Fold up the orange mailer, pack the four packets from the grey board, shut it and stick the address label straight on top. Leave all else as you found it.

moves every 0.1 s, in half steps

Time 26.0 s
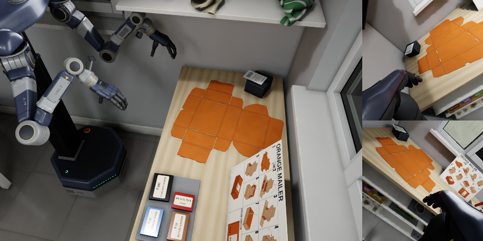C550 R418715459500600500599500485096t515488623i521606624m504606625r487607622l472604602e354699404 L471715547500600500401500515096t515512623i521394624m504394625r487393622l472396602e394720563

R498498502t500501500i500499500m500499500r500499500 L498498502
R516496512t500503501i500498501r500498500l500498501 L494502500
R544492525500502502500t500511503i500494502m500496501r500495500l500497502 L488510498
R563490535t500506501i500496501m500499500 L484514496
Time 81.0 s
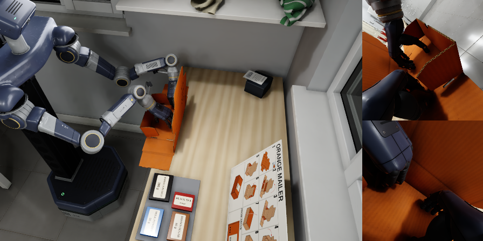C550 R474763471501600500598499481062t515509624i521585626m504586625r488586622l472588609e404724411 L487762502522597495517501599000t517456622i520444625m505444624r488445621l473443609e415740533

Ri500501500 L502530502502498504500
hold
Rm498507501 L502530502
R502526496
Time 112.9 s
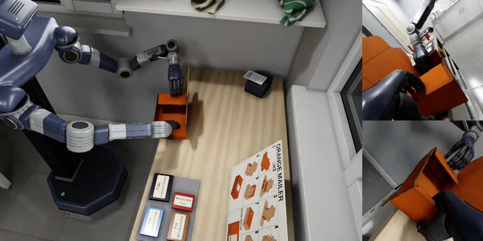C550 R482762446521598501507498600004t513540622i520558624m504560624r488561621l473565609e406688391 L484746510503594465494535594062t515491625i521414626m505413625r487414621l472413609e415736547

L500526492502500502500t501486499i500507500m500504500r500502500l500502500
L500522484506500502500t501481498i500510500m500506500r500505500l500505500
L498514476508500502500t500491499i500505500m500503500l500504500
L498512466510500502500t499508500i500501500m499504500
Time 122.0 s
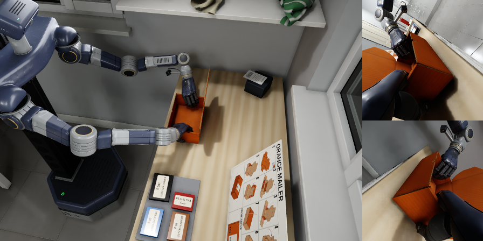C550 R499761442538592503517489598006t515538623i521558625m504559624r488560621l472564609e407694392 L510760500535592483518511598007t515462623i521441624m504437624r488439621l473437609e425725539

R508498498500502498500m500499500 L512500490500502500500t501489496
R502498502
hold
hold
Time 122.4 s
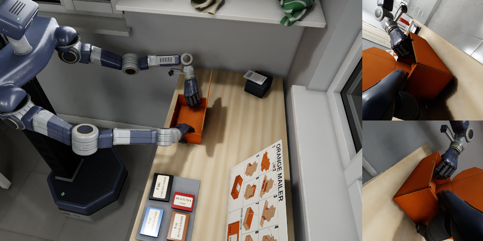C550 R500761441539592503518489598006t515538623i521558625m504559624r488560621l472564609e407695393 L512760499535592482519511598007t515461623i521441624m504437624r488439621l473437609e427721537

R496496504t501515494i499496498m500498499 L494500496t501486495i500504499m500501500r500501500
R496494504500500498500t502519492i499493497m500497499r500498500l501499500 L494498496500500498500t503476489i499509497m500504499r500503499
R496492504500500496500t501515494i499496498m500498499r500499500
R496490504t501510497i500498499m500499500 L494500496500500498500t502483493i499507498m500502499r500502499
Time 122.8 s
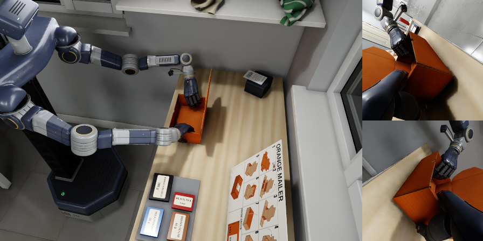C550 R500760441540592503518489598005t514538623i520557624m504559624r488560621l473563609e407694392 L512759499536591483519511598005t515460623i520441624m504439623r488439621l473436609e426722537

R498490504500500496500t500503499i500499500m500500499r500500499l500501500 L494500496500500498500t501495498i500502499m500499500r500501500
R496490504t500499500i500501500m500501500r500501500l499502500 L494496496500500498500t500501500i501500500m500498500r500499500
R494480504t500498500i500502500m500503500r500503500l499503500 L494484496t500502500i501498500m500497501r500498500l500498500
R494470502t500501499i500501500m500501500r500501500l499501500 L492474498t500499500i500499500m500499500r500499500l500499500
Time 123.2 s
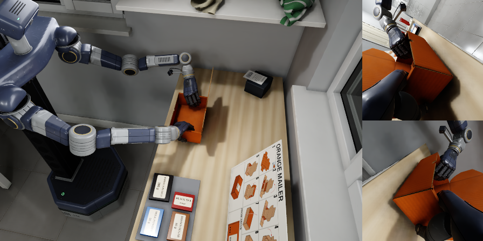C550 R500757442541591503517489598011t514534624i520559624m504560624r488561621l472565609e406692391 L511757499538591482519511598011t515464623i521440624m504437624r488438621l473436609e426723538

R492460500t500501499i500502500m500502500r500502500l500502500 L490462500t500500499i500498500m500498500r500498500l500498500
R490450500500500502500t500499499i500504500m500504500r500504500l500504500 L490450502500500502500t500502499i500496500m500496500r500496500l500496500
R486430502502500508500t501492500i500508501m500507501r500507500l501506500 L486430502502500508500t500510500i500494501m500495501r500493500l500494500
R484418502502500514500t501490501i500508501m500507501e500450512 L482420502504500514500t500512501i500494501
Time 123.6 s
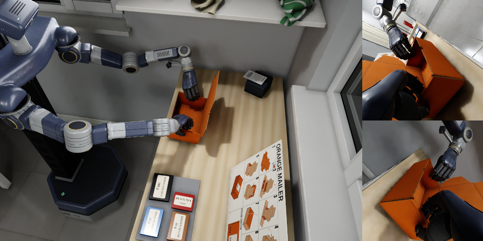C550 R498744442538593504518489598020t515530623i520564625m504566624r488566621l472570609e405684389 L509744499534593483519511598020t515469623i521435624m504433624r488433621l473431609e427720539

R488446500502500510500t501492501r500504500e504468514 L486448502502500512500t500509501i500495501m500498501
R494482500t500497501 L494484500t500504501
R498500500500500502500 Lm500499501l500499500
hold
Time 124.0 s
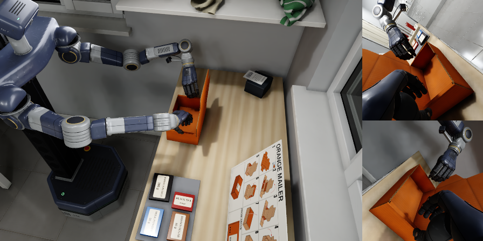C550 R497740442534594504518489598029t515525624i520568625m504569625r488569621l473571609e405679391 L508740500530594483518511598029t514476624i521432625m504432625r488431621l473429609e429716539

hold
Ri501501500
R496498498
L494498500
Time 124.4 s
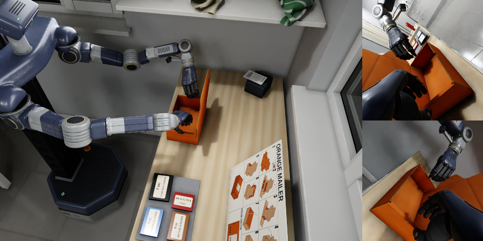C550 R497740442534594504518489598029t515525625i521569625m504569625r488569621l473571609e405679391 L508740500530594483518511598029t514476624i521432625m504431625r488431621l473429609e429716539

L492496500
hold
hold
Rt500499500m500501500r499501501l500501500 L494498500500498500500i500499500m500499500r500499500l500499500
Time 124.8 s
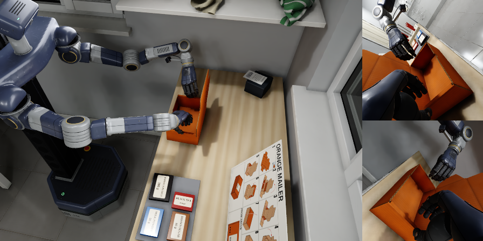C550 R497740442534594504518489598029t515525625i521569625m504569625r488569621l473571609e405679391 L507740500530594484518511598029t514476624i521432625m504431625r488431621l473429609e428717539

R494496496502502500500t500497500i500503500m500503500r499503501l500503500 L482492506496488500500t501502500i500497500m500498500r500498500l500498500
R492494494502504500500t500496500i500504500m500504500r500504500l500504500 L468488512490474502500t501504500i500496500m500496500r500496500l500496500e468556528
R492490494502504500500t500495500i500505500m500505500r500505500l500505500 L460486514488468502500
R492490494502504500500 L458484514488470502500t500503500i500496500m500496500r500496500l500496500
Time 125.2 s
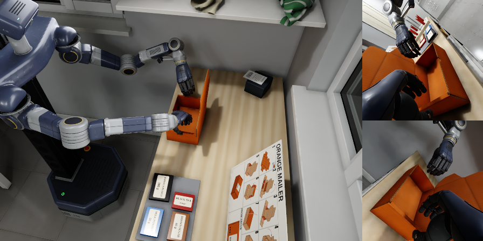C550 R496738441534594504521488597038t515521625i521573625m504573625r488574622l473576609e404678389 L501737502533593483499518598036t515479624i521428625m504427625r487427621l473425609e422727544

R492492492502504498500t500495500i500504500m500505500r500505500l500505500 L460484514488470504500t500502500
R492494492502504498500l500503500 L460486514490468504500t500503500i500496500m500497500r500497500l500496500
R492492492502504500500t500494500i500505500m500505500r500505500l500505500 L460486512490468504500t500503500m500497500r500497500
R492490492502504500500t500497500m500503500r500503500l500503500 L460484514488470504500t500504500i500497500m500497500r500497500l500497500
